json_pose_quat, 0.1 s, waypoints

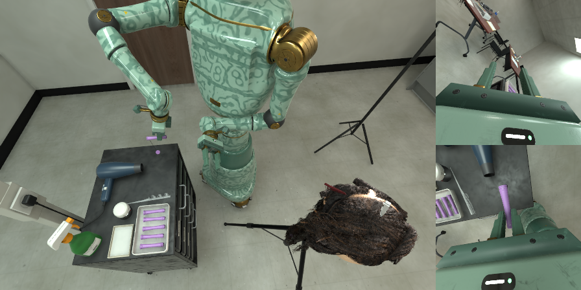R 400 -101 1052, 19 -18 -97, -70 -71 0, 14. L 351 156 1019, 71 70 -3, 52 -50 69, 51. Camera 623 451 1744, -41 -39 -83, -64 76 -4
{"right": {"position": [0.400, -0.101, 1.052], "rotation": [0.049, 0.916, -0.378, 0.122], "gripper": 0.014}, "left": {"position": [0.351, 0.156, 1.019], "rotation": [0.007, -0.515, -0.500, -0.696], "gripper": 0.051}}

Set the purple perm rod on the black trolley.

{"right": {"position": [0.400, -0.101, 1.018], "gripper": 0.008}, "left": {"position": [0.350, 0.155, 0.985], "rotation": [0.007, -0.514, -0.501, -0.696]}}
